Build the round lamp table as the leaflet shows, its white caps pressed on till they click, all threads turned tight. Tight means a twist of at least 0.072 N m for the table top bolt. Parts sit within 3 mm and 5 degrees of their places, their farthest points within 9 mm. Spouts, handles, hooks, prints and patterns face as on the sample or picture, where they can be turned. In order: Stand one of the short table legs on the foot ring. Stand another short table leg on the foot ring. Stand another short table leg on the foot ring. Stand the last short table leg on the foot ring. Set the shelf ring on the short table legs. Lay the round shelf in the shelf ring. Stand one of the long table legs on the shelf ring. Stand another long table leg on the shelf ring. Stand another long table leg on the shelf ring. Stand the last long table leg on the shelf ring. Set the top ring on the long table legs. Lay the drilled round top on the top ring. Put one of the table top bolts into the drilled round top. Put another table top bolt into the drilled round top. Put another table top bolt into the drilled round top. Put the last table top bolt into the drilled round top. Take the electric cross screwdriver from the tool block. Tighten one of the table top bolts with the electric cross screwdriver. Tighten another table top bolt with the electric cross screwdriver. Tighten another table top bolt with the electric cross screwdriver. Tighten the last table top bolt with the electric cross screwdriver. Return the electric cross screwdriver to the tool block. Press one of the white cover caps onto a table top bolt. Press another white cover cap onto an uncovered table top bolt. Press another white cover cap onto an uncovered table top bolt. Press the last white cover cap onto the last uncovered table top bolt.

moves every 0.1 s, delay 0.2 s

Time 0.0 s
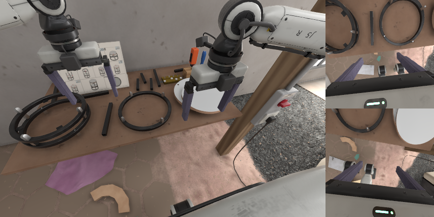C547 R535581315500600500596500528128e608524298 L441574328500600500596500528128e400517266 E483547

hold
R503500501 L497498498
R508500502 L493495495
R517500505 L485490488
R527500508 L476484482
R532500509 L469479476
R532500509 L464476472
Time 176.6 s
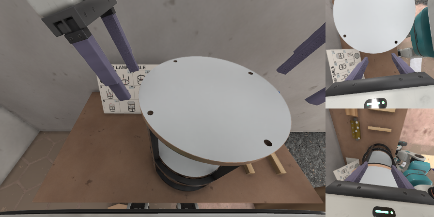C550 R573545299474597501496500400091e630526254 L482545303526597499495500400090e400515286 E500550

hold
hold
R499504500 L501504500
R498508500 L501508500
R498513501 L502512500
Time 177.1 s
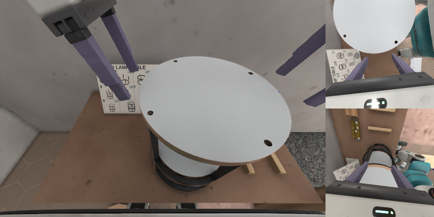C550 R573546299474596501495500400091e630526254 L482546303526597499495500400090e400516286 E500550

R497515500 L503515500
R496514500 L504514500
R495510500e501499497 L504509500
R493505500 L506505500
R492501500 L508502500
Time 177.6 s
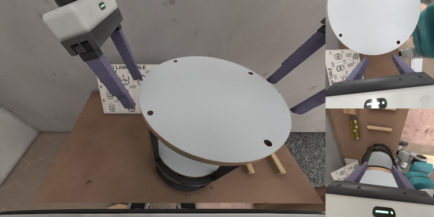C550 R571553299474597501495500400091e631528252 L483552303526597499496500400090e400519287 E500550

R491500501 L509500500
R489500500 L511500499
R486500501 L513500499
R485500501 L515500499
R484499501 L516499499
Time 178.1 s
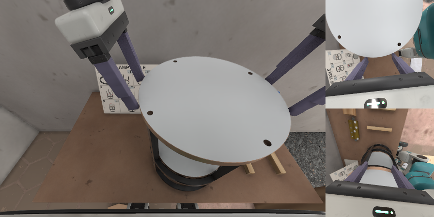C550 R570553299477597502494500400091e630527254 L485553303522597499495500400090e403518289 E500550

R484498501 L516498499
R484495501500499505500 L515495499
R484491501 L515491500
R484490502 L515490500
R484492501 L516491499
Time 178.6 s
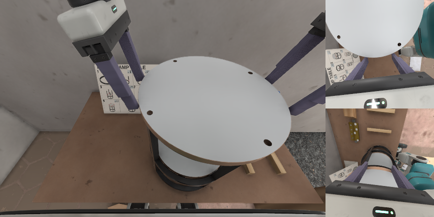C550 R569552299480598501494500400091e629526255 L485552303520598498495499400090e405517289 E500550

L516493499
hold
L516495499500500492500
hold
hold
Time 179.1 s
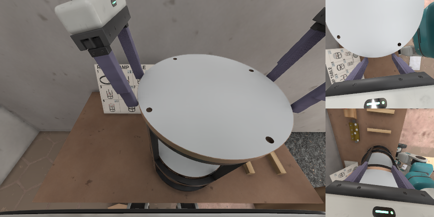C550 R569551299480598501494499400091e629526256 L485551304519598498495499400090e405516289 E500550

R485497501 L516496498
R485498501 L516497498
R485499501 L516498498
R485499500501499507500 L516498498
R485500500 L516499498
R485500501 L516499498
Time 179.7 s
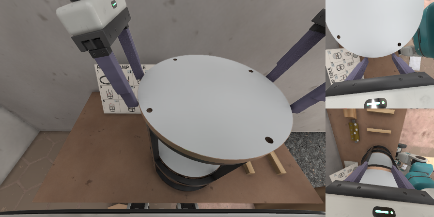C550 R569551299480598500494499400091e629526256 L485552304520598498495499400090e405517289 E500550

R484499501
R485498501 L515498498
R486498501 L514497498
R488498500 L512497498
R491497500 L509497499
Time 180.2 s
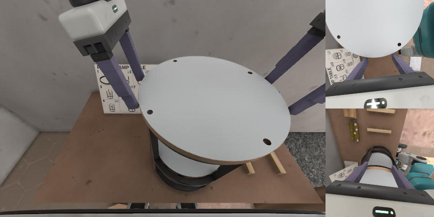C550 R569553299480598501494500400091e630527255 L485553304520598499495500400090e404517289 E500550

R495497500 L505497499
R498497500 L502497499
R501497499 L498497499
R503498499 L496498499
R504499500 L496499500
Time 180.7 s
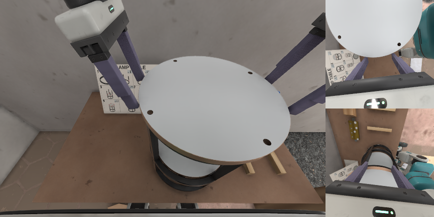C550 R570552299476597501495500400091e631527253 L485552304524597498495500400090e402519288 E500550

hold
R501500500
hold
hold
hold
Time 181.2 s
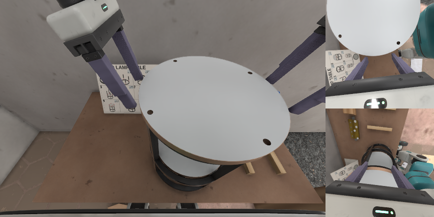C550 R571552299474597501495500400091e631528252 L484552304526597498495499400090e401519287 E500550

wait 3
L499499499
hold
L500500500
hold
R501498500 L500498500
R501494500 L499494500e500494498
R502488501 L497488500
R503481502499501501500 L495483500
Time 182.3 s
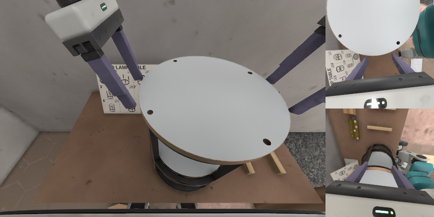C550 R571551299474597501495500400091e631527253 L483551303526597498495499400090e400518287 E500550

R506478507498505505500 L488483499500500501500
R510480516496510509500 L479490499500500502500e488495491
R513487526493515514500 L468501498500500503500e476495482
R515496535490520519500 L457513497500500504500e468502476
R517503541489522523500 L451520496500500504500e466513475
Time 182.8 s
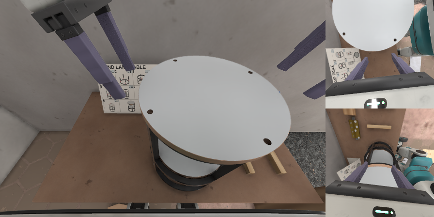C550 R575541304465593500485494401091e629526255 L476544303524597498495500400090e395514282 E500550

R518508543490522525500 L449523495500500505500e467518474
R516512542491522525500 L448524496500500505500e469517471
R513515541492521526500 L448525496500500505500
R508517541494519527500 L447525495500500505500
R504518541496518527500 L448524495500500505500
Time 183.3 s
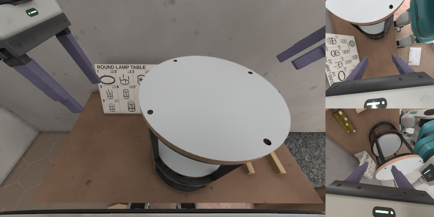C550 R583544326428569505458462418091e630533256 L449556301517599499495500400090e377523267 E500550

R500519540496518527500 L448524496500500506500
R497520539496519527500 L448525496500500506500
R496521540495520526500e501520494 L448525496500500505500
R499523542494522524500e500520494 L447524495500500505500
R502528544492525521500 L450522496500500505500
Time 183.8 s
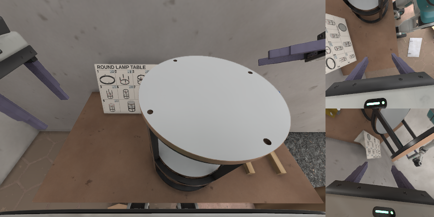C550 R584555348408526530461433437091e630545255 L420569299508600499495500400090e366531247 E500550

R505534545488526518500 L456520497500500505500
R507538545485527515500 L465516497501500504500
R507542542482527513500 L476511498
R506544536480527511500 L487506499500500502500
R503545531478527509500
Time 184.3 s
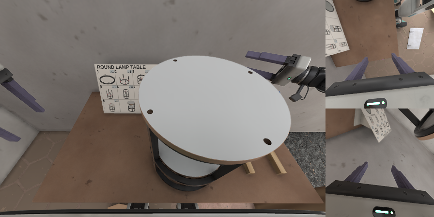C550 R587572372426507567466410472091e628555253 L397580297501600500495500400090e363534232 E500550

R500543525478525508500
R498535518480523506500
R497529512481522505500
R499521508484520505500
R502516505487519505500
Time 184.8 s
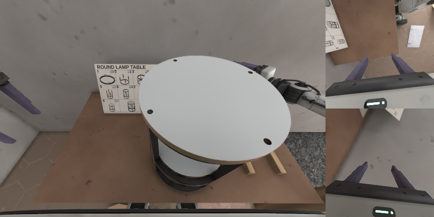C550 R588595386460529587481405523091e627551258 L395581297500600499495499400090e363534232 E500550

R504516503486520505500e490467522
R509516500485524507500
R513515497484528509500
R518513495484531511500
R519512493485532513500
